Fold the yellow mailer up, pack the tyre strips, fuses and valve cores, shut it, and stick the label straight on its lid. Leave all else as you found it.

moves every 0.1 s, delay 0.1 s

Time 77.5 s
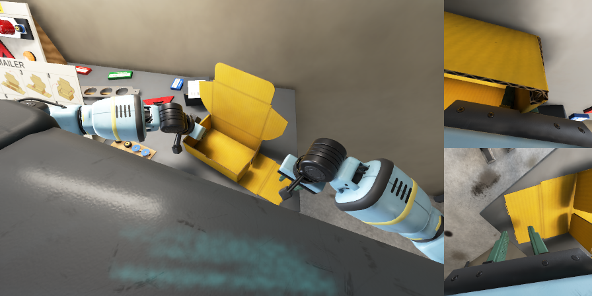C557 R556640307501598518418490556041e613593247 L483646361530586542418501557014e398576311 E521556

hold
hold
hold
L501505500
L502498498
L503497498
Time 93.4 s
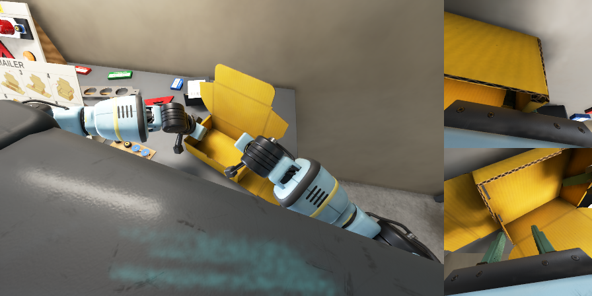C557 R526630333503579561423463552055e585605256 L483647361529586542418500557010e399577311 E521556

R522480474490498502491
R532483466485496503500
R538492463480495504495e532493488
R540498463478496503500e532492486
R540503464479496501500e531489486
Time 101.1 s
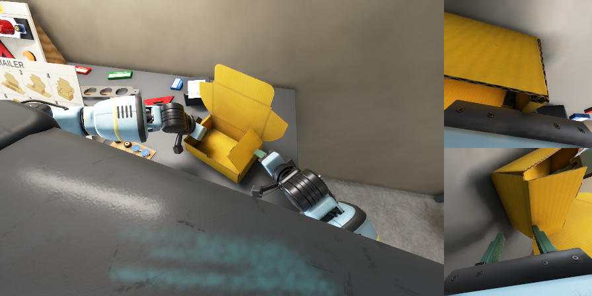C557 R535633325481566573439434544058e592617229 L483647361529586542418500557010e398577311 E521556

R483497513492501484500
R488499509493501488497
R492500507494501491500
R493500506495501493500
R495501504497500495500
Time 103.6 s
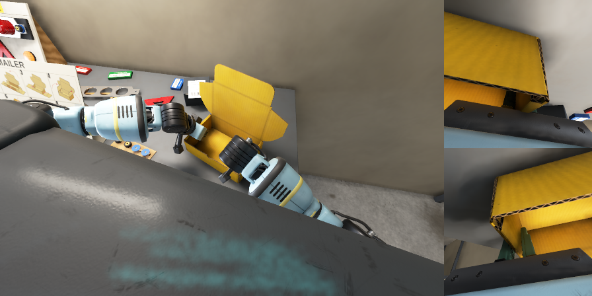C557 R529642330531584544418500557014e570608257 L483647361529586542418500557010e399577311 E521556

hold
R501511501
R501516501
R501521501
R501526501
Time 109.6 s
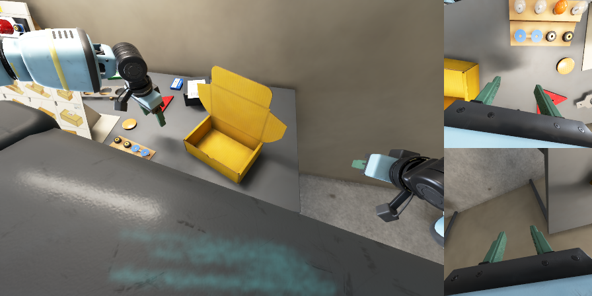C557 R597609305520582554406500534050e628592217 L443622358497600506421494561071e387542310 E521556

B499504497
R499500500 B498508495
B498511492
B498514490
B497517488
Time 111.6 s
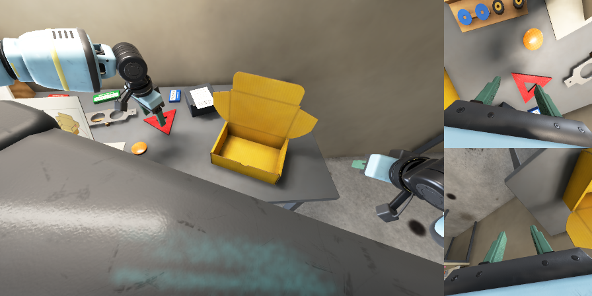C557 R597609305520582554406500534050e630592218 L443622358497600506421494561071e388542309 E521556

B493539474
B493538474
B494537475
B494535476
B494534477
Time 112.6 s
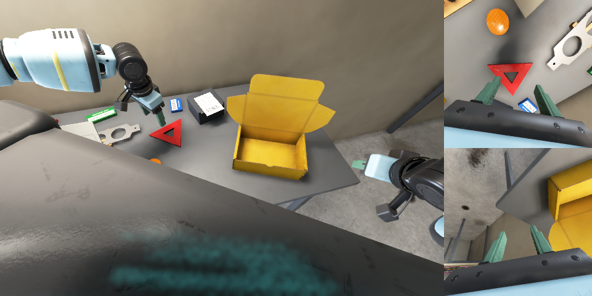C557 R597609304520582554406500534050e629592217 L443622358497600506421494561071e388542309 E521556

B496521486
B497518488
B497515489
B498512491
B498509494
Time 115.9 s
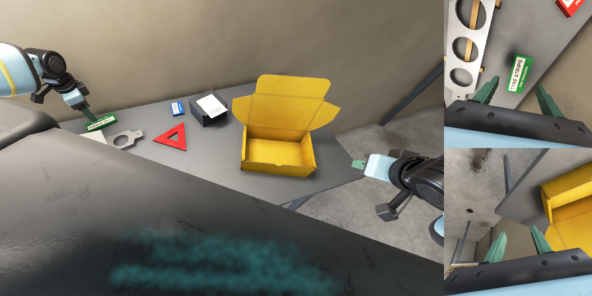C557 R597609305520582554406500534050e628592217 L375631373497600507439492579077e375547297 E521556

hold
hold
hold
L496513501503502495500
L493526502506503491497
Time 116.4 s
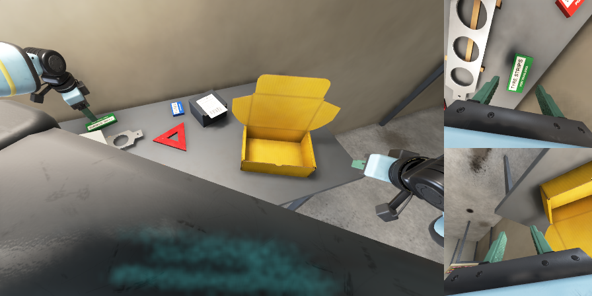C557 R597609305520582554406500534050e628592217 L376631373498600508439492579077e375547297 E521556

L492530501506503491500
L495528501505503493497
L497525501
L499521501501500499500
L500512500
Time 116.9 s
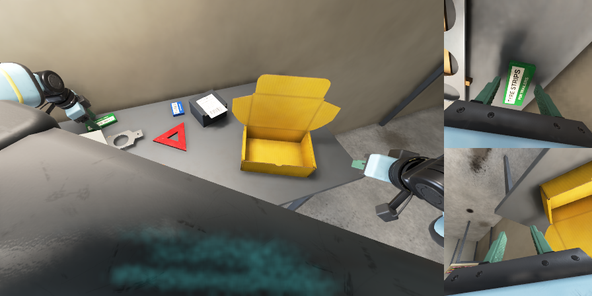C557 R597609305520582554406500534050e628592217 L373644373510598515441493581071e376552298 E521556

hold
L500500500
L500500500500500500497
hold
L500500500500500500497
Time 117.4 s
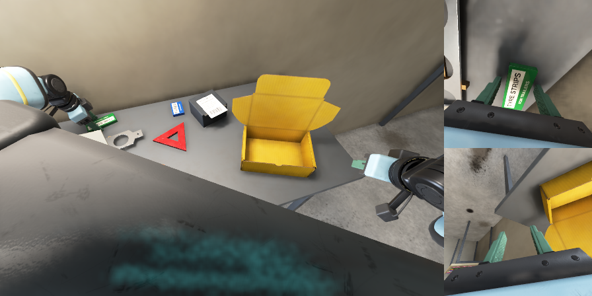C557 R597609305520582554406500534050e628592217 L373648373510598516441493581068e377554299 E521556

hold
L500500500500500500497
hold
L500500500500500500497
hold
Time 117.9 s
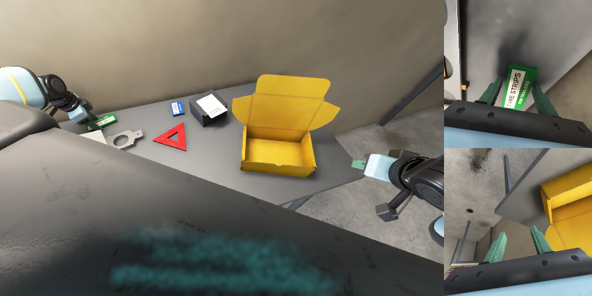C557 R597609305520582554406500534050e628592217 L373648373510598516441493581062e377554299 E521556

L500500500500500500497
hold
L500500500500500500497
hold
L500500500500500500497
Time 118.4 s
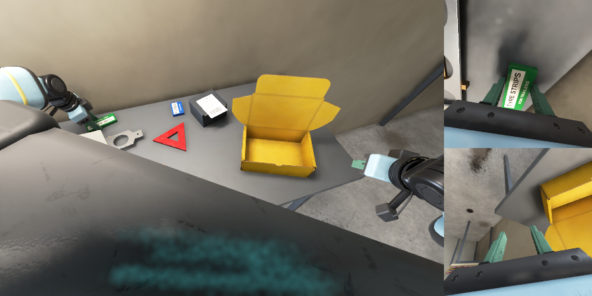C557 R597609305520582554406500534050e628592217 L373648373510598516441493581053e377554299 E521556

hold
L500500500500500500497
hold
L500496500
L500476500
L500455500
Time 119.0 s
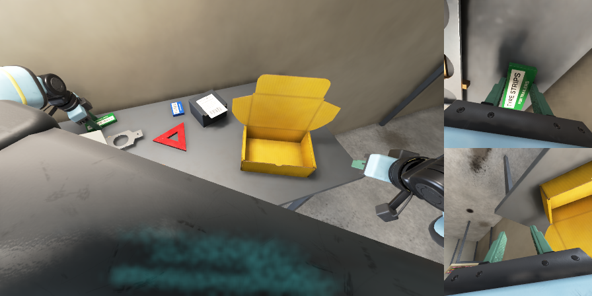C557 R597609305520582554406500534050e628592216 L373646373510598516441493581050e377553299 E521556

L499446499
L500449499
L500469500
L500490500
L500500500
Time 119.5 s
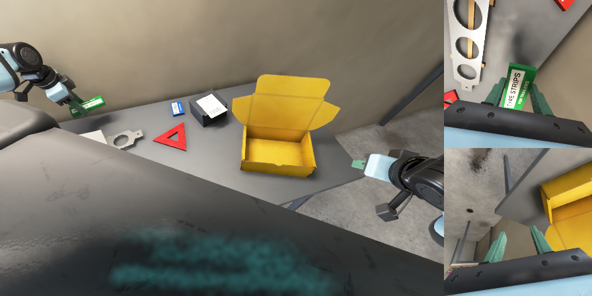C557 R597609305520582554406500534050e628592217 L373624374510598516441493581050e371547291 E521556

hold
L504499500500499500500
L527498496500496500500
L551497492500492500500
L563496490500490500500
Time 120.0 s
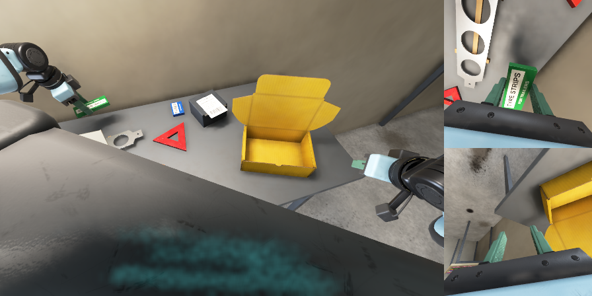C557 R598609305520582554406500534050e628592217 L381623372510598516438493578050e370547290 E521556

L564497489500490500500
L563497489500490500500
L563497490500489499500
L563496490500489499500e513497520
L563497488499489499500
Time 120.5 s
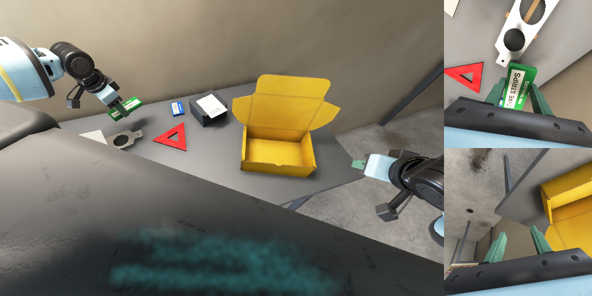C557 R597609305520582554406500534050e628592217 L415621367506598518424493564050e372546292 E521556

L563497486500489500500
L562499484500490500500
L561499482500490499500
L560501479499489499500e530499529
L560501477499489499500e535498530
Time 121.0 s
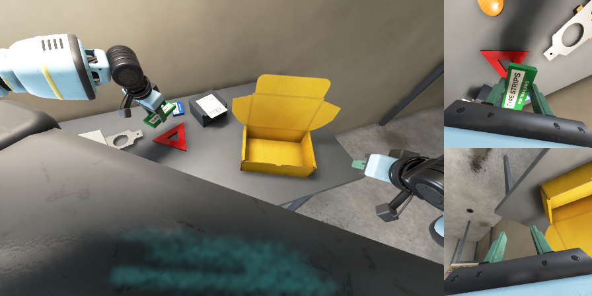C557 R597609305520582554406500534050e628592217 L449620358502598519413493549050e383546306 E521556

L560500477500490499500e539500529
L559501477500490500500e544503529
L560501477500490500500e550504528
L560501478500489499500e554504525
L560500479500490499500e557504520
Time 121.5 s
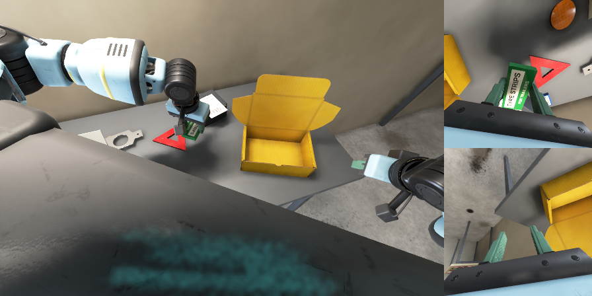C557 R597609305520582554406500534050e628592216 L482621346499598519405493531050e406546323 E521556

L560502480499491499500e560506516
L562501483500492499500e562506511
L562502487500493500500e564507506
L563502490500495500500e564506501
L564503492500496499500e564507496
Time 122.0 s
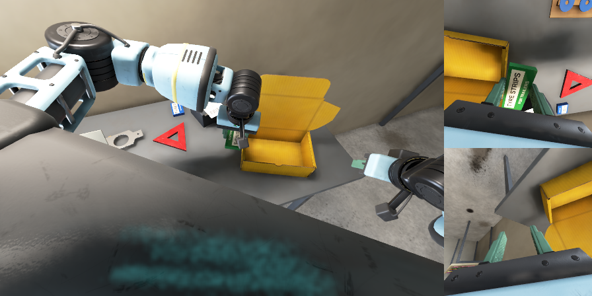C557 R598609305520582554406500534050e628592217 L516622337496598518401493516050e439550331 E521556

L561505493500496499500e560508491
L544516496
L526531498500499500500
L510542500
L503545501
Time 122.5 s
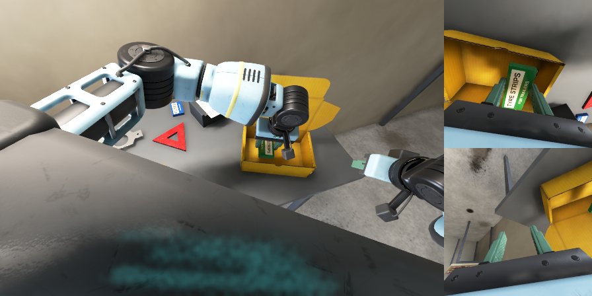C557 R597609305520582554406500534050e628592217 L540632334495598518401493511050e467556326 E521556

L500538501
L499526501501500500512e503512496
L499512500e502503498
L500504500
L500500500
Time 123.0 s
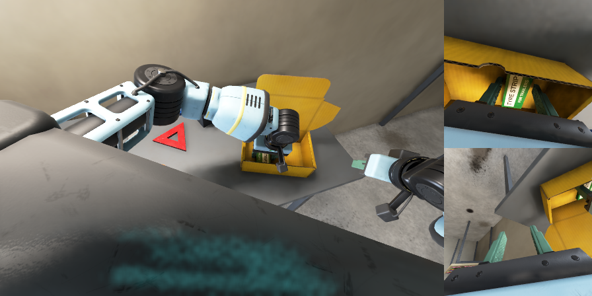C557 R597609305520582554406500534050e628592217 L540646334495598518401493510062e470565323 E521556

L499499500
L500488500
L500477500
L500469500
L500465500
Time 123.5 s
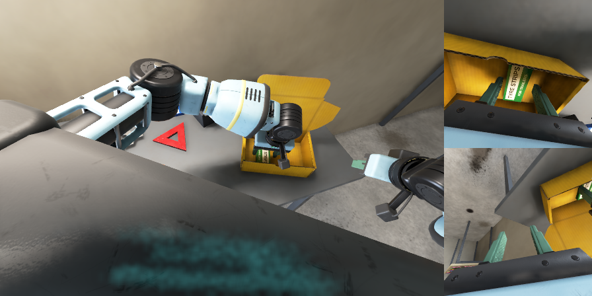C557 R597609305520582554406500534050e628592217 L540640334495598519401493511062e469563324 E521556

L500463500e495478506
L495466500500499500503e492478506
L473477503499497499500e471485510
L449488506499495499500e448491512
L436495507499493499500e438494510
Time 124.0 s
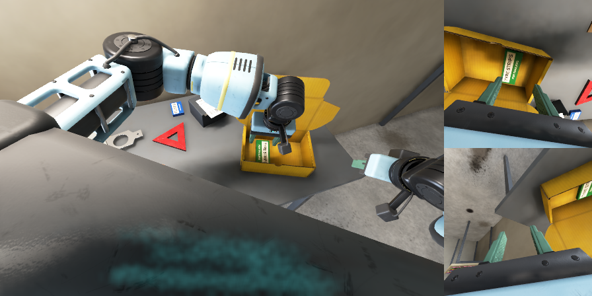C557 R597609305519582554406500534050e627592217 L532623335495598518400494508065e462553328 E521556

L436496508500493499503e437494505
L440497514499493499500e440495500
L444497522499493499500e445495496
L449498533499493499500e453495493
L454499540499493499504
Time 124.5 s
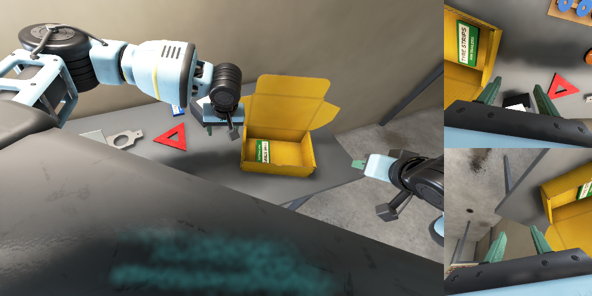C557 R597609305519582554406500534050e628592217 L499621343496599516400496495068e429550330 E521556

L457498546500493499500
L458500548500493500500
L458499549499493500500
L459499548499493499504e486497495
L459499549500493499500e490497497
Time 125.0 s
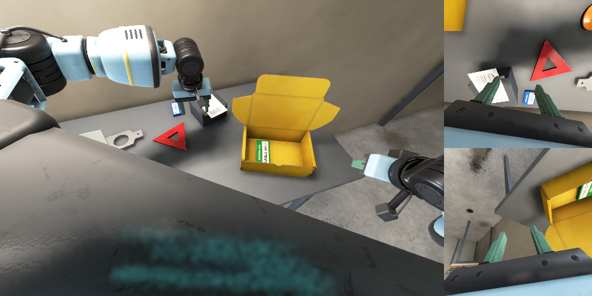C557 R598609305520582554406500534050e628592217 L476621369495599514402498482076e413549326 E521556

L458499549500493499500e495500498
L460501547500494499500e501503500
L464503543500494499500
L476518528500496500500
L490528513501498500503
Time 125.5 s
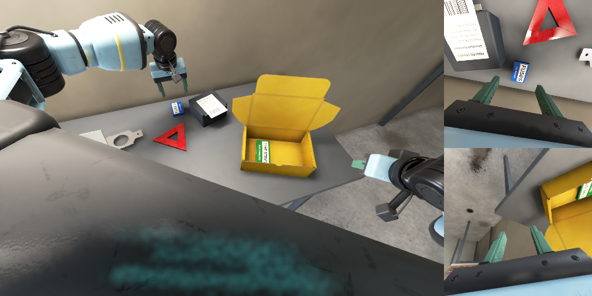C557 R598609305520582554406500534050e628592217 L454622393496599513405500470076e412550325 E521556

L497524504
L499513501
L500505500
L501502500
hold
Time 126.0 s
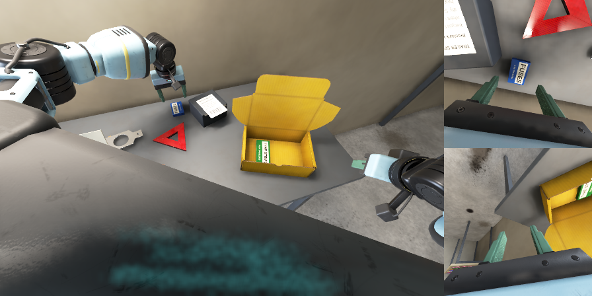C557 R597609305520582554406500534050e628592217 L453631395496599513405500469079e414555326 E521556

hold
L499521501500500500497
L499541502
L499544501499501500497
L500531502e513513501
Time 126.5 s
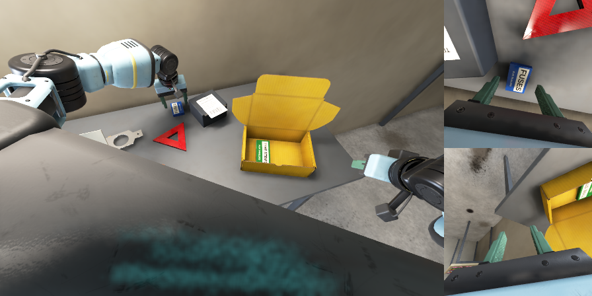C557 R597609305520582554406500534050e628592217 L453642395496599513405500469072e417560326 E521556

L500517500e507506501
Le502502500
hold
L500500500500500500497
hold
